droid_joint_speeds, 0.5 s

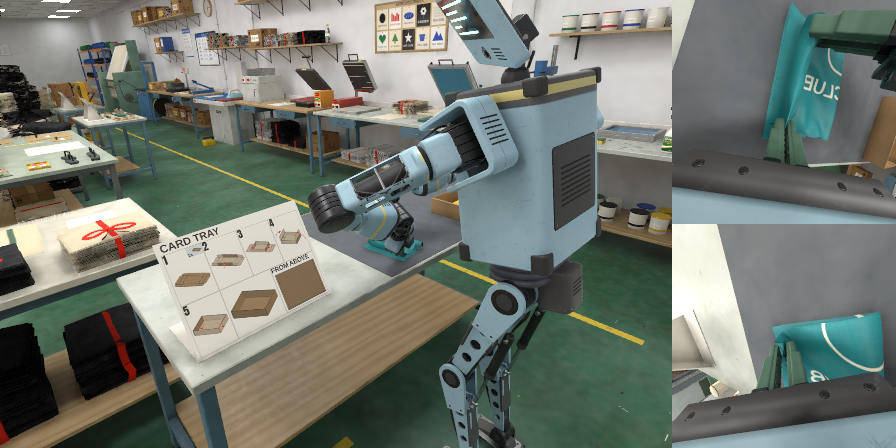R joints 63 6 -79 77 -117 57 59, 427 126 838, 4 52 -85, 11 -85 -52, 9. L joints 68 54 -109 130 -164 44 -66, 301 128 830, 35 -46 -82, 11 -85 52, 3. Torso joints 505. Base. Camera -525 1073 1474, 71 -58 -40, -64 -76 -5

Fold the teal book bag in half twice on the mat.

[0.00, 0.05, 0.01, 0.03, 0.02, 0.00, -0.02, 0.96, 0.00, 0.00, 0.00, 0.00, 0.00, 0.00, 0.00, 1.00, 0.000, 0.000, 0.000, 0.000]
